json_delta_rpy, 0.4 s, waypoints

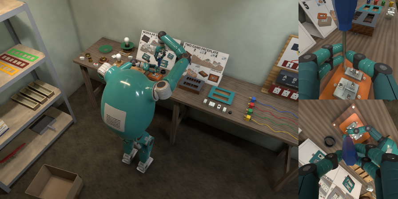R 504 27 1037, -3 6 -100, -82 57 5, 11, tips 0 -14 144, 12 17 146, -12 11 146. L 490 31 915, 38 -86 -33, -92 -40 -1, 2, tips 0 4 143, 12 -15 147, -12 -15 146. Base. Camera -874 -666 2171, 59 34 -73, 50 -87 0

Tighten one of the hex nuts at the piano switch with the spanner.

{"right": {"position": {"x": 0.4, "y": -0.2, "z": -0.8}, "rotation": {"roll": 0.0, "pitch": -0.1, "yaw": -0.1}, "grip": 0.00, "thumb": {"thumb_x": 0.0, "thumb_y": 16.3, "thumb_z": -7.8}, "index": {"index_x": 0.0, "index_y": -19.0, "index_z": -7.9}, "middle": {"middle_x": 0.0, "middle_y": -8.2, "middle_z": -3.2}}, "left": {"position": {"x": -3.1, "y": -1.4, "z": 0.0}, "rotation": {"roll": -0.1, "pitch": 0.2, "yaw": -0.3}, "grip": 0.00, "thumb": {"thumb_x": 0.0, "thumb_y": -0.1, "thumb_z": 0.0}, "index": {"index_x": 0.0, "index_y": 6.7, "index_z": -2.2}, "middle": {"middle_x": 0.0, "middle_y": 5.5, "middle_z": -1.7}}, "base": {"forward": -0.1, "left": -0.1, "turn_left": 0.0}}
